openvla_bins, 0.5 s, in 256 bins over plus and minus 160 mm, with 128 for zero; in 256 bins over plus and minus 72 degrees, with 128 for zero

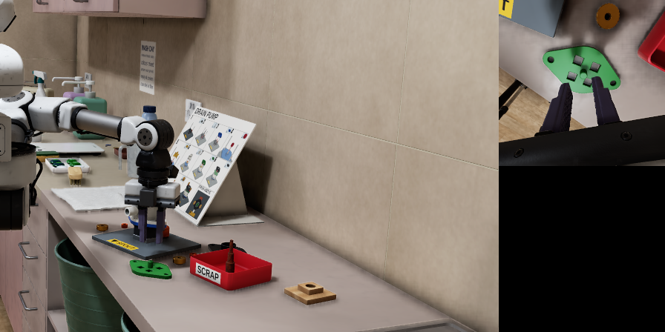R -213 154 1591, -6 98 18, 99 8 -14, 25. Base. Camera 1434, 6 -98 -18

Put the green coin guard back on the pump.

127 150 129 128 128 128 58 128 128 128
